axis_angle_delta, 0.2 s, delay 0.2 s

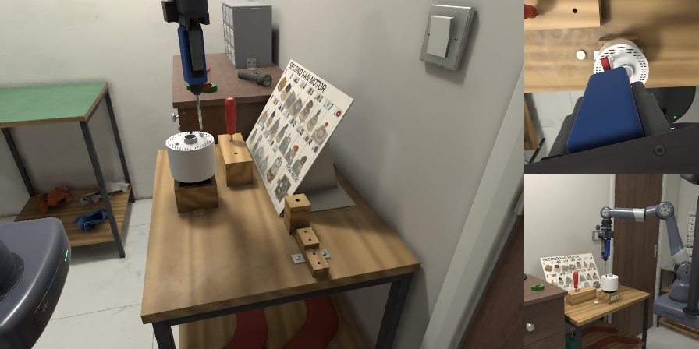R 462 264 329, 1 1 -100, 23 -97 -1, 42. Base. Camera 435 -463 468, 20 85 -50, 97 -23 -1

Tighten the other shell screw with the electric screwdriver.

position: -0.1 0.0 -0.6; gripper: 3.2
base: 0.0 0.0 0.0
